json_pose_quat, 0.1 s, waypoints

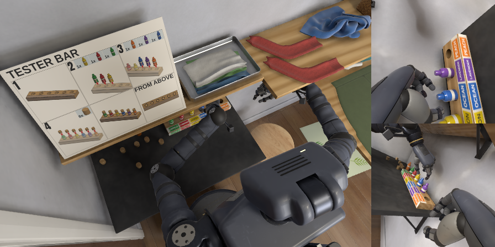R 470 -387 72, 16 50 -85, 52 69 50, 10, tips 15 29 124, 15 65 125, 6 43 74, -10 40 66, -21 39 60. L 560 -126 92, 52 31 -80, -52 86 -1, 22, tips 15 -22 124, 15 -73 125, 6 -44 74, -10 -39 64, -21 -39 59. Base. Camera 98 219 1085, 38 -20 -90, -47 -88 0
{"right": {"position": [0.470, -0.387, 0.072], "rotation": [0.003, 0.285, 0.919, 0.271], "gripper": 0.010, "thumb": [0.015, 0.029, 0.124], "index": [0.015, 0.065, 0.125], "middle": [0.006, 0.043, 0.074], "ring": [-0.010, 0.040, 0.066], "little": [-0.021, 0.039, 0.060]}, "left": {"position": [0.560, -0.126, 0.092], "rotation": [0.307, -0.256, 0.913, 0.081], "gripper": 0.022, "thumb": [0.015, -0.022, 0.124], "index": [0.015, -0.073, 0.125], "middle": [0.006, -0.044, 0.074], "ring": [-0.010, -0.039, 0.064], "little": [-0.021, -0.039, 0.059]}, "base": [0.000, 0.000, 0.000]}

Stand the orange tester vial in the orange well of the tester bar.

{"right": {"position": [0.469, -0.386, 0.073], "index": [0.015, 0.064, 0.125], "middle": [0.006, 0.044, 0.074], "ring": [-0.010, 0.041, 0.065]}, "left": {"position": [0.519, -0.108, 0.093], "rotation": [0.303, -0.256, 0.914, 0.083], "gripper": 0.021, "thumb": [0.015, -0.021, 0.124], "index": [0.015, -0.072, 0.125], "middle": [0.006, -0.044, 0.073], "ring": [-0.010, -0.040, 0.066], "little": [-0.021, -0.039, 0.060]}, "base": [0.001, 0.000, 0.000]}
